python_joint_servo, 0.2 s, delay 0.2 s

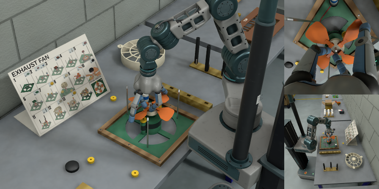R joints 43 -106 16 111 0 53 -126, 346 205 925, 0 0 -100, -99 -15 0, 12, tips 0 -14 157, 109 0 151, 0 17 158, -98 0 155. Torso joints 576. Base. Camera -609 1089 2024, 58 -52 -63, -67 -74 0
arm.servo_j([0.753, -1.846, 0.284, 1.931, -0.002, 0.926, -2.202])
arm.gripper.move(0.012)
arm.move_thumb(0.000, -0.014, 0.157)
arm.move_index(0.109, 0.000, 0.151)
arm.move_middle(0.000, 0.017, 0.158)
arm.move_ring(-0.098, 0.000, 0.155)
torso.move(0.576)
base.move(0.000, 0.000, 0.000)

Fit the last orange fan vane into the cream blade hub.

arm.servo_j([0.752, -1.846, 0.284, 1.931, 0.000, 0.926, -2.203])
arm.gripper.move(0.022)
arm.move_thumb(0.000, -0.019, 0.157)
arm.move_index(0.111, 0.000, 0.149)
arm.move_middle(0.000, 0.022, 0.158)
arm.move_ring(-0.102, 0.000, 0.153)
